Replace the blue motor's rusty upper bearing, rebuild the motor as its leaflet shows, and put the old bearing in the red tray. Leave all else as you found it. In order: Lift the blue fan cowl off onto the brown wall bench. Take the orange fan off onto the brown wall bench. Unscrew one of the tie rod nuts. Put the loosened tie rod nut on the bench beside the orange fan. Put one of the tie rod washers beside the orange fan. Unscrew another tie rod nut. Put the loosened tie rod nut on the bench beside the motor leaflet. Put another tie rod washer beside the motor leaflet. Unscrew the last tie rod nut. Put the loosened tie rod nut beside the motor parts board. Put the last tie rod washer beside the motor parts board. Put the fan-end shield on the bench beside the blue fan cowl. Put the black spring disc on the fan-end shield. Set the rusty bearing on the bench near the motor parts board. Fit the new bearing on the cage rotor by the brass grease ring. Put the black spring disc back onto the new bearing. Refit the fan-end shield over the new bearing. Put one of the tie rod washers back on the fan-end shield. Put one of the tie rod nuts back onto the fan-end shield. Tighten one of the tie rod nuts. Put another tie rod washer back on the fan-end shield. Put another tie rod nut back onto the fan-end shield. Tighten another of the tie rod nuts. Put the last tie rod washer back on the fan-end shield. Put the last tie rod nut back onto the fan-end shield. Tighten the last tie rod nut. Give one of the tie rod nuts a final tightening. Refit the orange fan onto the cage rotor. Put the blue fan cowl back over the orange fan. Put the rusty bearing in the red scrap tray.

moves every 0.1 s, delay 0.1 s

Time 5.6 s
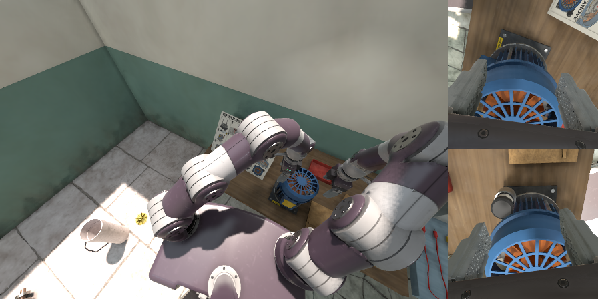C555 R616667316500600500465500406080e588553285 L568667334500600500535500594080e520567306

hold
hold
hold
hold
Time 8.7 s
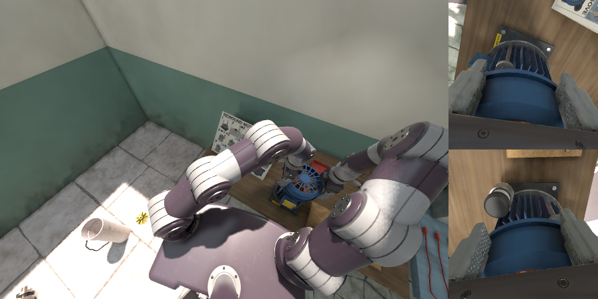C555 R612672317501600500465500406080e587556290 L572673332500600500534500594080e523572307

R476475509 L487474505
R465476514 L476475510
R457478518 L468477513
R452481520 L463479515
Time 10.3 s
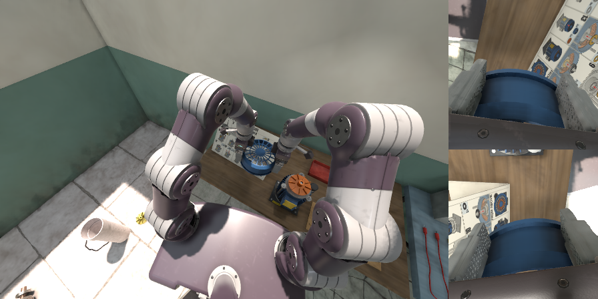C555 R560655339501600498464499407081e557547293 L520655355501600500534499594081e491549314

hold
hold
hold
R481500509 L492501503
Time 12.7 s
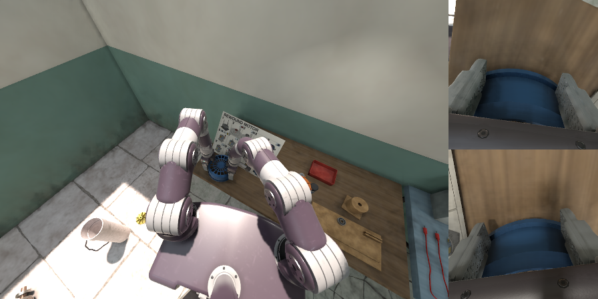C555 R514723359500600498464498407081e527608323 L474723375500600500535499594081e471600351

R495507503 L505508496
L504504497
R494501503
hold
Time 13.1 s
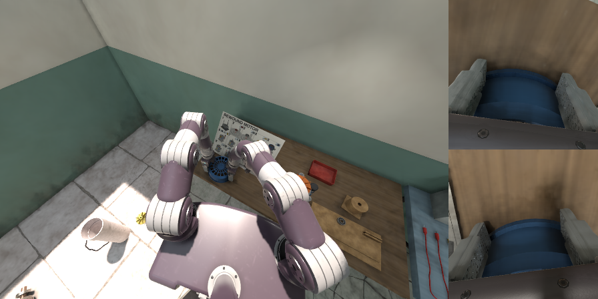C555 R514727360500600499464499407081e527612324 L474727376500600500535500594081e471604352

hold
R500501501 L500502499
R504500499 L495502500
R508497496 L491498502
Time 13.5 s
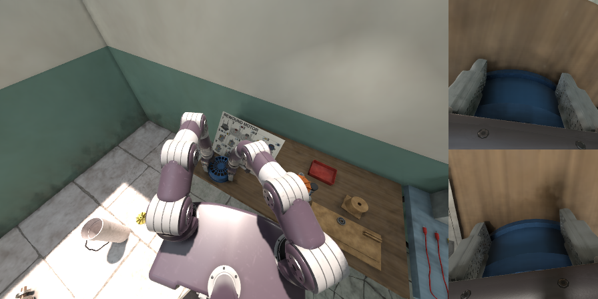C555 R514727360500600500464500407080e527612324 L473728376501600500535500594080e471604352

R510492495 L490491503
R507482496 L494483501
R504471497500501500500 L498473499
R507458496500510500500 L498461496500500501500
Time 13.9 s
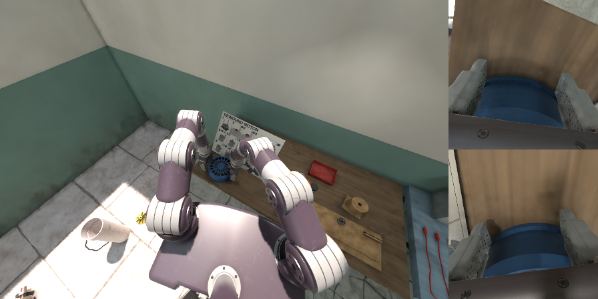C555 R517722359500600500465500406080e529607323 L470723376501600500535500594080e468601352

R514450493500520500464 L495453493
R525448488500529500500 L489448487
R535451483499536500500 L483447481499499500500
R542455479499541500500 L477448477499491500500
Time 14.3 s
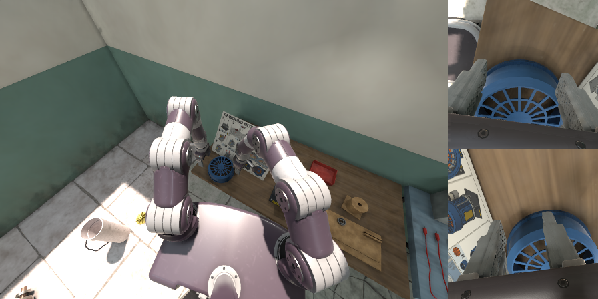C555 R524702355500600501437501423044e533588320 L467703373500600501535499594080e466584347

R547459477499544500500 L474451474499482500500
R549462476499547500500 L471454471499473500500
R551466475499548500500 L469457469499466500500
R553468475499549500500 L468458468499462500500
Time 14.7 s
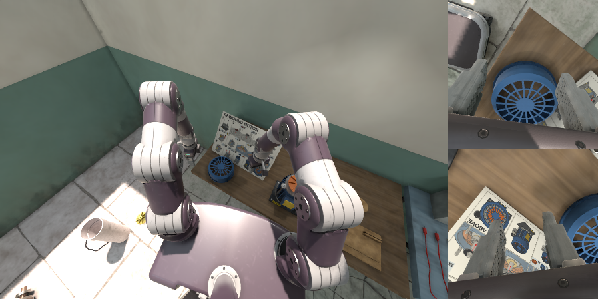C555 R544685346500600501402500478044e546569313 L455683362501600501505499600080e459564335

R554471474499549500500 L467460467499460500500
R555474473499547500500 L466463466498461500500
R555476473499545499500 L466466466498464501500
R555479473499542499500e515490485 L470472470498471501500e490479471
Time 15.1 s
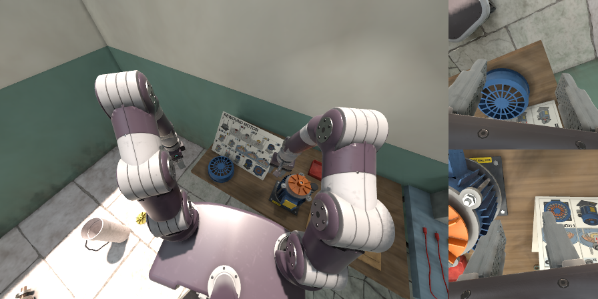C555 R566673336499600501411499546044e560557303 L441666349501600501451499587080e451549318

R554483474499538499500 L475479475499479501500
R548490477499529500500 L482489482499487501500
R539497481499522500500 L489495488499492500500
R525504488499514499500 L494498494
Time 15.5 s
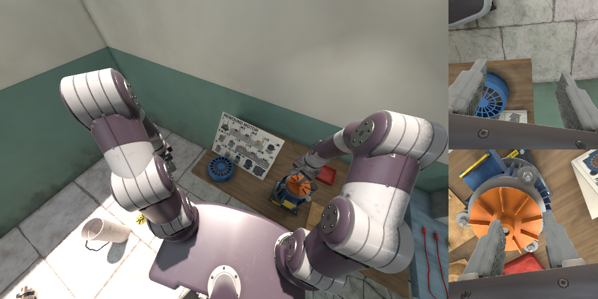C555 R587668327499600500444499583044e572552294 L432660340500600501429500570080e448543308

R514509493500508499500
R506508496500504499500
hold
hold
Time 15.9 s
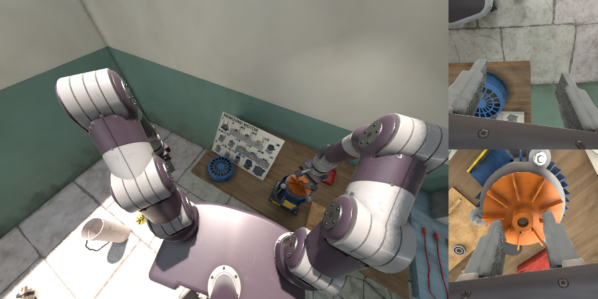C555 R592671324499600500453499588044e576554293 L431660339501600500427500569080e447543307

hold
hold
hold
R501499499 L501499499
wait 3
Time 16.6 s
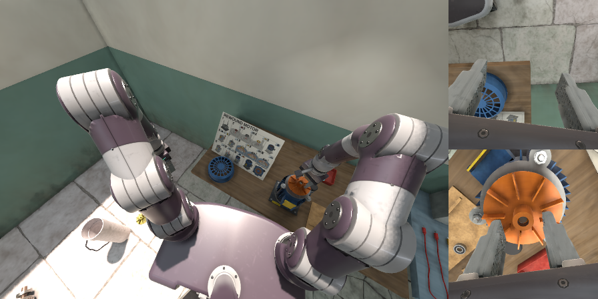C555 R593671325500600500453500588044e576554293 L431660339500600500427500569080e447543307

R501506499
R501512499
R501514499
R500511499
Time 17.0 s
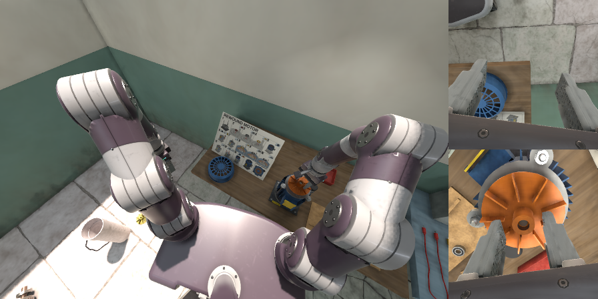C555 R593675325500600500453500588044e577556295 L431660339500600500427500569080e447543307

R500506499
hold
hold
hold
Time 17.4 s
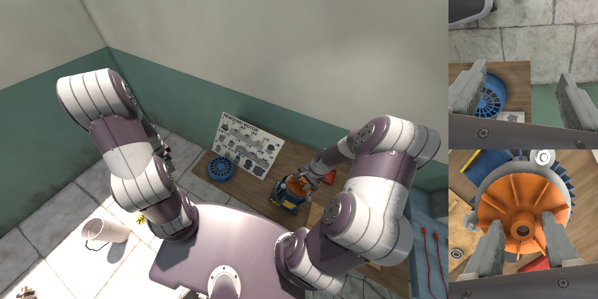C555 R593677325500600500453500588044e578558296 L431660339500600500427500569080e447543307

R500499499500500500474
hold
hold
hold
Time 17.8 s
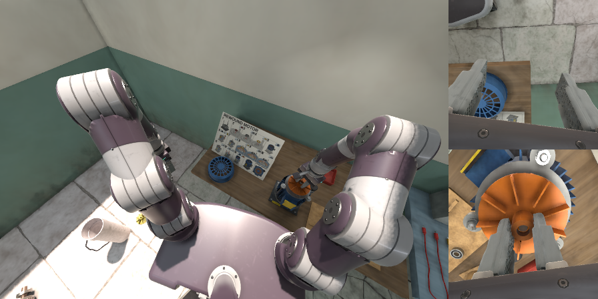C555 R593677325500600500453500588024e578558296 L431660339500600500427500569080e447543307

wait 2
R500496499500500500490
R500491499
R500482499
R500478499
R501478504
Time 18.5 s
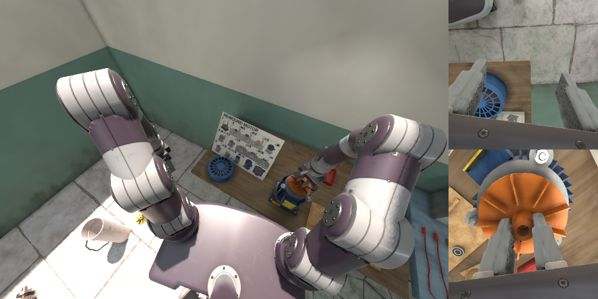C555 R593674325500600500453500588024e577556294 L431660339500600500427500569080e447543306

R504481512
R509489526
R514498539
R518508549
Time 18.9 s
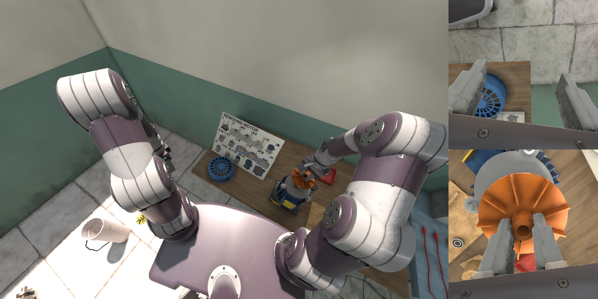C555 R595666331500600500453500588024e576553294 L431660339501600500427500569080e447543307

R519517554
R519526553
R517532549
R514538540
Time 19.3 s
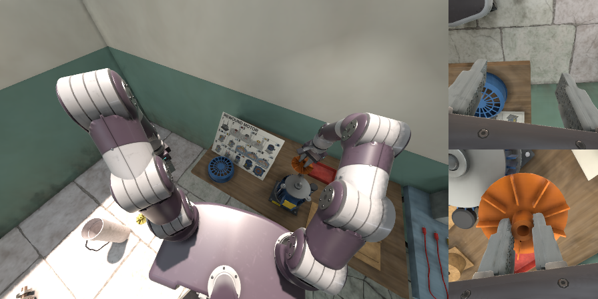C555 R602673353499600498453501588024e581568308 L431660339500600500427500569080e447543306

R511544531
R507550518
R503553506
R500558500
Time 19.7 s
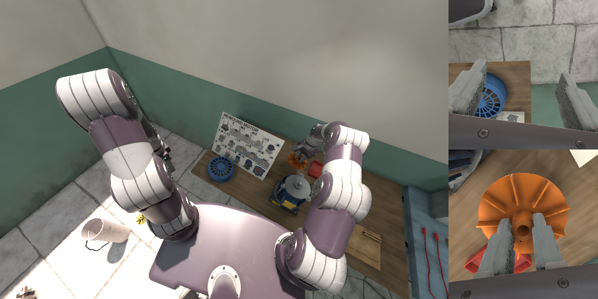C555 R607691366499600499453501588024e585589319 L431660339500600500427500569080e447543306

R500559498
R500553498
R500544498e502537505
R500531499e501528503 Le500501501
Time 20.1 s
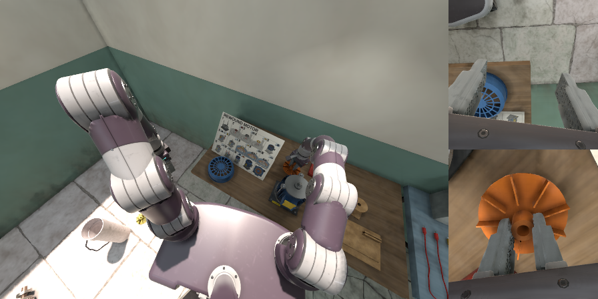C555 R607715367499600499453501588024e587610322 L431660339500600500427500569080e447543306

R500521498
R500512499
R499509498
R500504499
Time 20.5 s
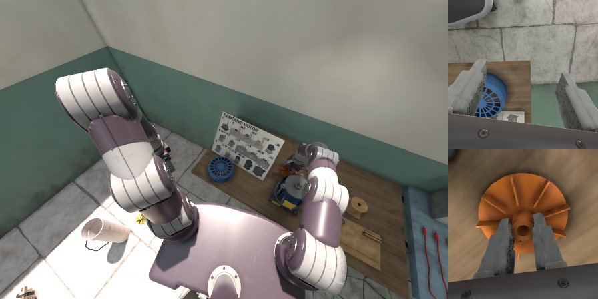C555 R607725367500600500453500588024e587619322 L431660339500600500427500569080e447542306

hold
hold
R500500500
hold
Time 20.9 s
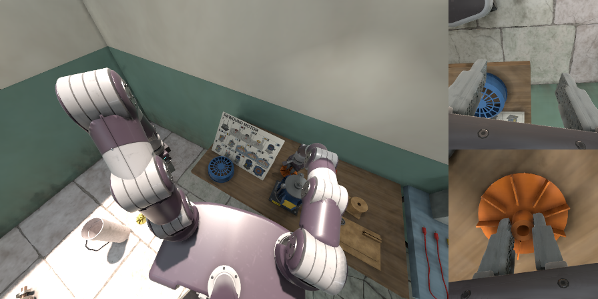C555 R607726367500600500453500588024e587620323 L431660339501600500427500569080e447543307

hold
hold
R500499499
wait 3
R500499499500500500520
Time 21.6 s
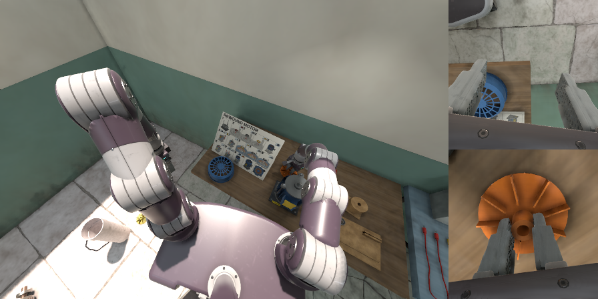C555 R607726367500600500453500588024e587620322 L431660339500600500427500569080e447542306

hold
hold
R500494499
R500486498500500500482
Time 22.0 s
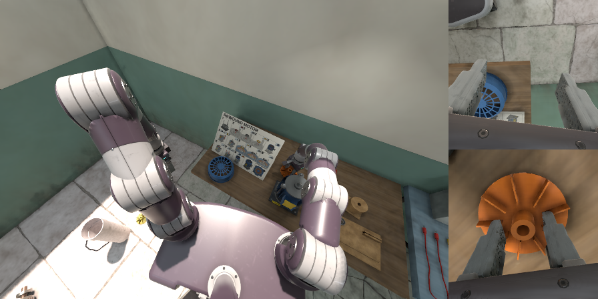C555 R607726367500600500453500588044e587620322 L431660339500600500427500569080e447542306

R500475498
R499465497
R499456494500504500500
R498448491500510500500
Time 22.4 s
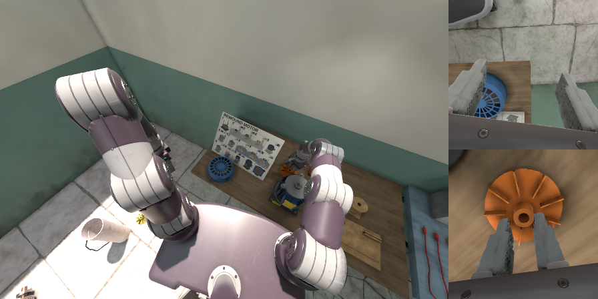C555 R607717367500600500453500588026e587609322 L431660339500600500427500569080e447542306

R498449487499522500500
R497455485499536501500
R497463483500544501500
R497468482500547501500
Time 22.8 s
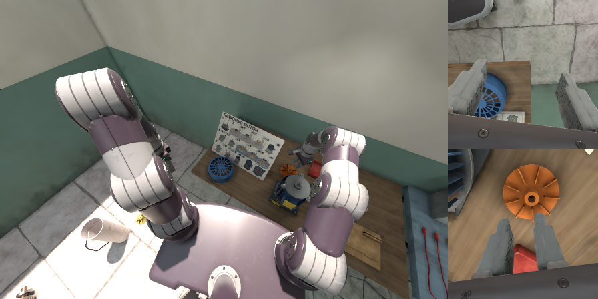C555 R606696362500600501483499599026e586589318 L431660339500600500427500569080e447542306

R497472479499547501500
R496475478499547501500
R495477475499547501500
R495479472499545500500
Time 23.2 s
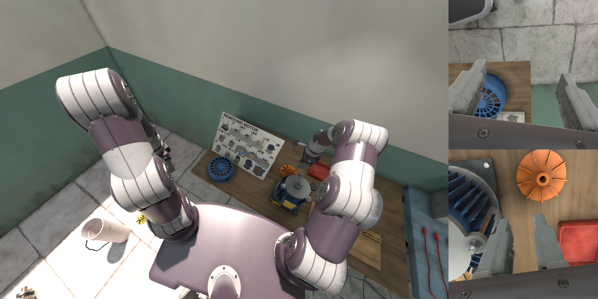C555 R605684354500600501549499587026e584575312 L431660339500600500427500569080e447543306

R495484471500540500500
R495490473500533500500
R496499479499523501500
R498506487499514501500
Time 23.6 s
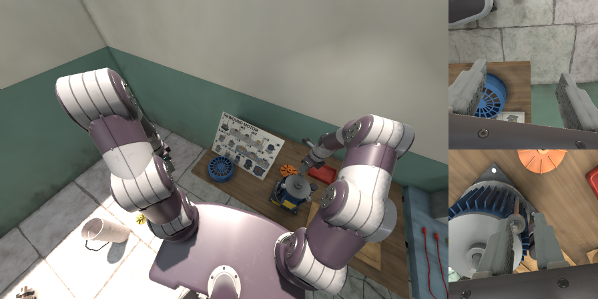C555 R603677343501600501589499545026e583565305 L431660339500600500427500569080e447543307

R499507493499507500500
R500503496500503500500
hold
hold
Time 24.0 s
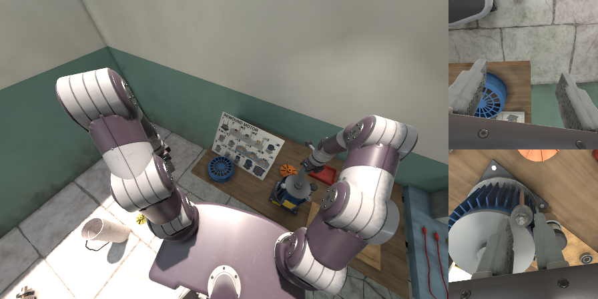C555 R602680340500600500595500532026e583566304 L431660339500600500427500569080e447543306

R500500499500498500500
R499503500500492500500
R499506500500486500500
R499507499500486500500
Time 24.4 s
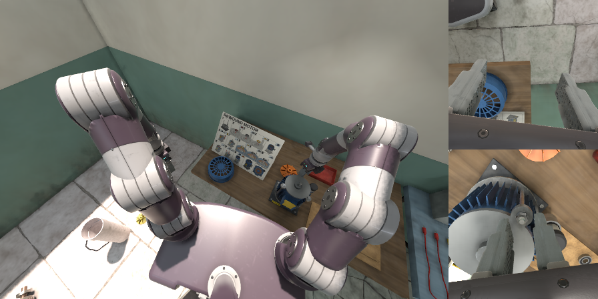C555 R602680340500600500593500537026e583566305 L431660339500600500427500569080e447543307

R499506499500490500500
R499505499
R500505499
R500504499
